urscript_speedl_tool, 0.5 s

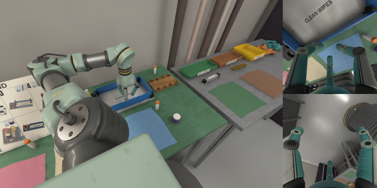R 466 276 -442, 0 100 0, -47 0 88, 142, tips 0 -82 147, 71 41 147, -71 41 147. L -74 495 485, 0 100 0, 89 0 45, 38, tips 0 26 146, 23 -14 147, -24 -14 146. Base. Head 62 45. Camera 617, 0 71 71, 100 0 0

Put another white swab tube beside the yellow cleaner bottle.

speedl(in_tool([0.000, 0.000, 0.000, 0.00, 0.00, 0.00]), a=5) # right
rq_move(0) # right
set_thumb([0.000, 0.000, 0.000]) # right
set_index([0.000, 0.000, 0.000]) # right
set_middle([0.000, 0.000, 0.000]) # right
speedl(in_tool([-0.087, 0.163, 0.010, 0.00, 0.00, 0.00]), a=5) # left
rq_move(187) # left
set_thumb([0.000, 0.000, 0.000]) # left
set_index([0.000, 0.000, 0.000]) # left
set_middle([0.000, 0.000, 0.000]) # left
set_base([0.000, 0.000, 0.000])
set_head([0.00, 0.00])
